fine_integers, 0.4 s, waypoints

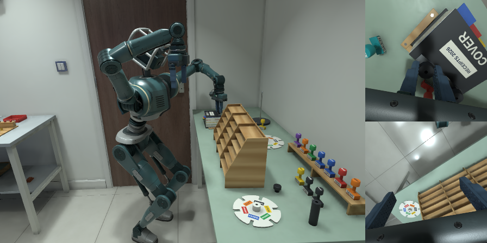R 356 -323 415, 0 0 -100, 0 100 0, 110. L 405 280 114, 1 0 -100, -80 60 -1, 25. Base. Camera 725 -1258 594, -34 88 -33, 94 35 -4
35645,-32264,41476,1,31415,0,11000,40506,27983,11393,-13938,28040,-72,2464,0,0,0

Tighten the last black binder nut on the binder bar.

35641,-32269,41466,2,31414,1,11000,40508,27977,11391,-1150,31244,15,1681,14,-6,5
